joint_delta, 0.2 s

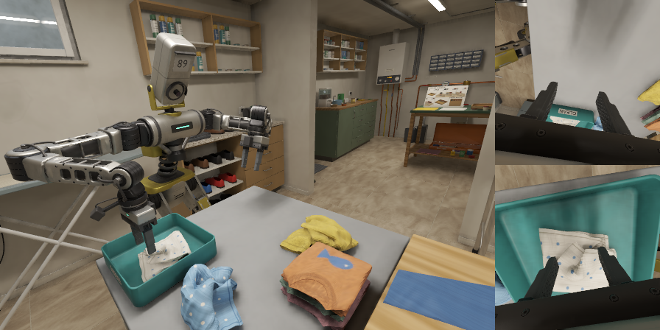R joints 78 84 -86 112 86 -83 -56, 360 -398 69, 0 0 -100, -100 9 0, 61. L joints 76 28 -64 98 91 -94 -32, 433 37 171, -6 -34 -94, 98 -18 0, 60. Torso joints 340. Base. Camera 926 -660 460, -56 77 -31, 82 56 -7

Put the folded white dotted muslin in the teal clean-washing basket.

R491495500494495508413497 B500500500
